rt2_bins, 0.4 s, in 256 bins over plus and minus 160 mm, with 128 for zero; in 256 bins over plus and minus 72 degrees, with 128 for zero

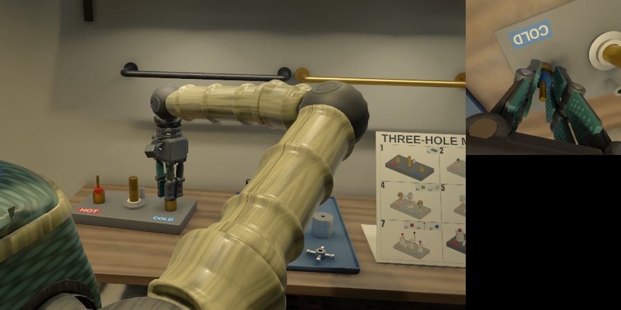R 792 116 84, 0 0 -100, 45 89 0, 18. Base. Camera -203 -393 536, 90 31 -30, 33 -94 2

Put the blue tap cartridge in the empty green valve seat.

0 128 128 130 128 128 128 255 128 128 128
